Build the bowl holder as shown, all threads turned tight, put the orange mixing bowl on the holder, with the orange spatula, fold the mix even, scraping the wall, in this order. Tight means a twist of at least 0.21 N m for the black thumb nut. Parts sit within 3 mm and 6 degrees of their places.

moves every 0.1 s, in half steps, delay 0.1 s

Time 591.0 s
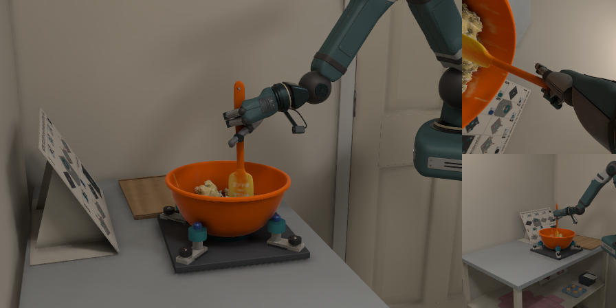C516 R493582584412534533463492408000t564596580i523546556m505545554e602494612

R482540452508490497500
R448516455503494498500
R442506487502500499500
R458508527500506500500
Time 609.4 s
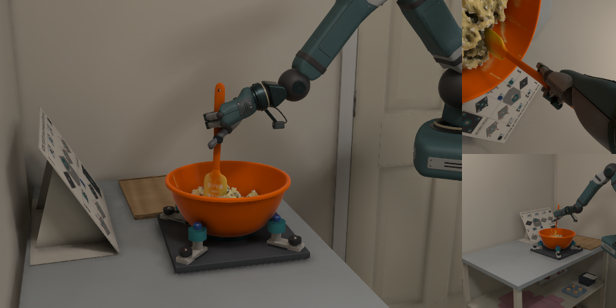C516 R481580596414529542458507409000t563597578i523547557m506544553e596497614

R488466439501490497500
R477486418501488497500
R474494410500488496500
R477498406498488497500
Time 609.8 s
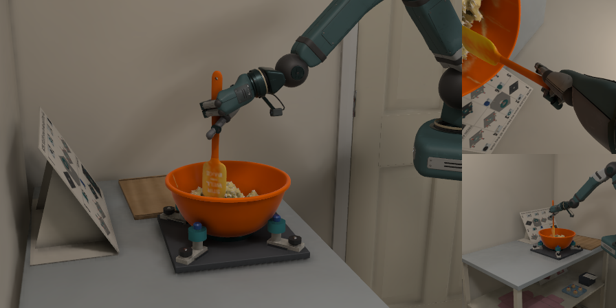C516 R478574584412531536465509407000t565595579i523547557m505545553e600495612

R478498405496488498500
R478500405496488498500
R479504407500488496500
R490520412510484494500
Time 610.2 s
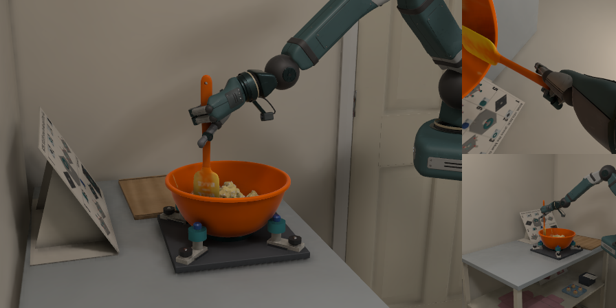C516 R473574565410534528473508404000t565595579i523547557m505545553e595500606

R507538420522480493500
R536550430527478497500
R565550445524478504500
R590536474512482511500
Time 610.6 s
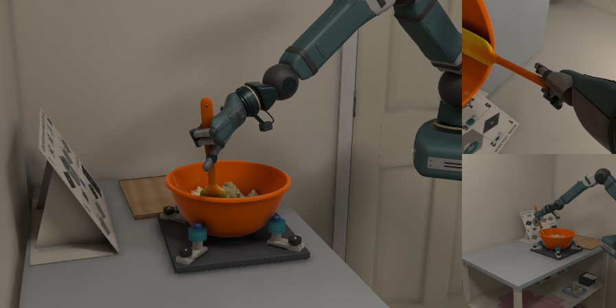C516 R476582549408533521487523404000t565595579i523546556m505545553e592505599

R605518505501488516500
R608506534492494517500
R600502551487500517500
R579502573482508513500
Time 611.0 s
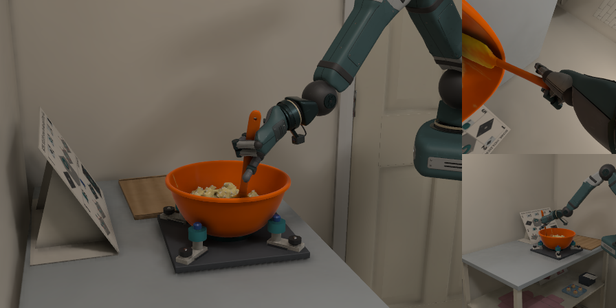C516 R497585551403521514491522403000t565595580i523546556m505545553e600499600

R553504592478514509500t497501500
R518508604478520502500t494503499
R487516607482524494500t494503499
R453524598489524483500t494503499
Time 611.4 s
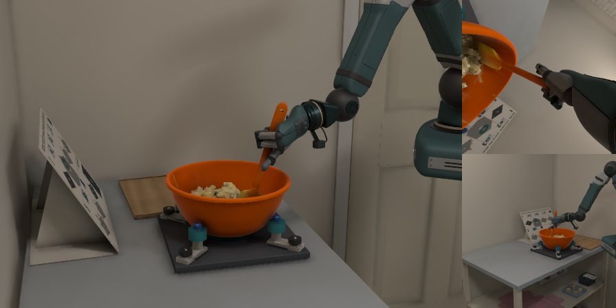C516 R506585569404518521480507402000t561597579i523547557m505545553e604495605

R430526588497524476500t495502499
R433516589502522480500t499500500
R450496590505518490500t504498502
R468464574507512496500t508495503
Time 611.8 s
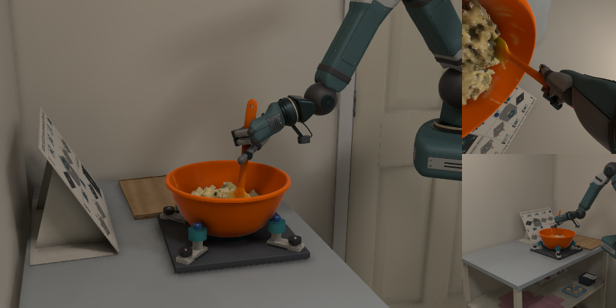C516 R495590586411531535466507406000t556601576i523547557m506543553e600496610

R476436553506508499500t508495504
R474426542503508501500
R465432543501508502500
R452456563494514501500
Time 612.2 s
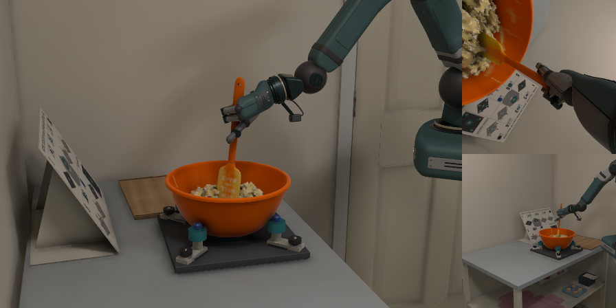C516 R490577596414531541459508409000t564597579i523547557m506544553e605492615

R443480585488520500500
R441496598484524501500
R446500595483524499500
R467500561488516500500
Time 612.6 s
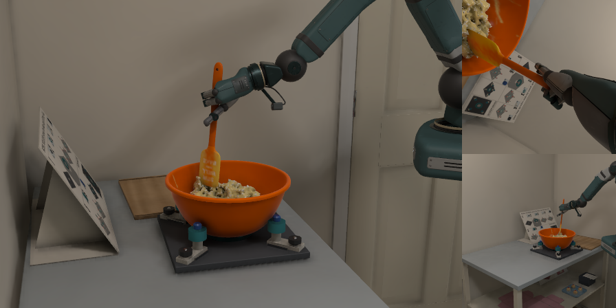C516 R479574614421535550447500416000t565596579i523547557m505545553e602493620

R487500525496506500500
hold
hold
hold
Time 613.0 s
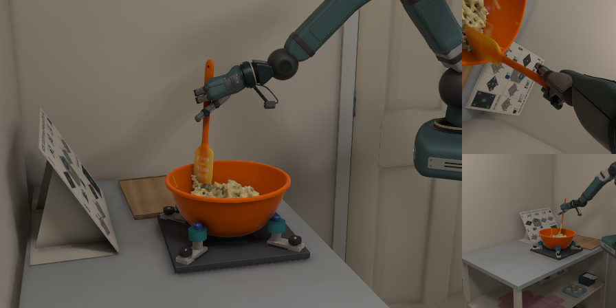C516 R476574619423537552443497418000t565596579i523547557m505545553e599495621

hold
hold
R499500503
hold
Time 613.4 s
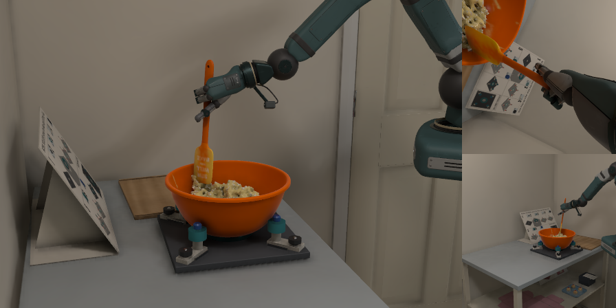C516 R476574619423537552443497418000t565596579i523547557m505545553e599495621

hold
hold
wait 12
R484518527491508496500
R468538546479516489500
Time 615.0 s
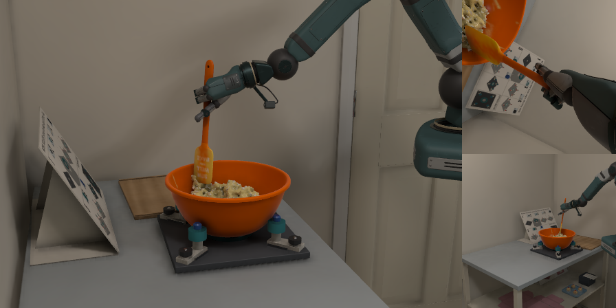C516 R476574619424538552442496418000t565596579i523547557m505545553e599495621

R453562534478514483500
R447572505486508481500
R441568466496498479500
R438550435502490480500
